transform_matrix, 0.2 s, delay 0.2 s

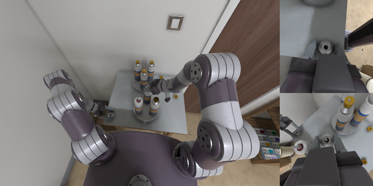R 457 4 225, 40 58 -71, 83 -56 0, 47. L 315 268 21, 0 -70 -71, -100 0 -1, 62. Base. Camera 12 10 837, 54 6 -84, 12 -99 0
right matrix: 0.402 0.825 0.397 0.457 0.583 -0.565 0.584 0.004 0.706 -0.003 -0.708 0.225; gripper: 0.047
left matrix: -0.007 -1.000 0.002 0.315 -0.711 0.004 -0.703 0.268 0.703 -0.006 -0.711 0.021; gripper: 0.062
base: 0.000 0.000 0.000

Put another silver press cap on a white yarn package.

right matrix: 0.401 0.825 0.398 0.457 0.583 -0.565 0.584 0.004 0.706 -0.002 -0.708 0.225; gripper: 0.069
left matrix: -0.007 -1.000 0.001 0.315 -0.710 0.004 -0.704 0.269 0.704 -0.006 -0.710 0.021; gripper: 0.037
